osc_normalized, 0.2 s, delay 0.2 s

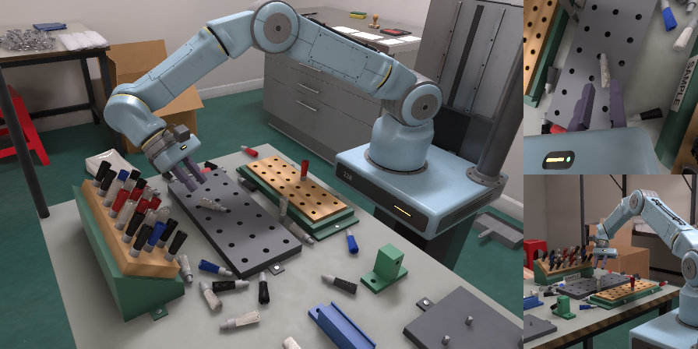R 622 -76 875, -35 64 -68, 88 48 0, 24. Base. Camera 879 525 1307, -49 -69 -53, -83 56 3

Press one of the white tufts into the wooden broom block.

[-0.027, 0.037, -0.056, 0.002, 0.000, -0.028, 0.35, 0.000, 0.000, 0.000]
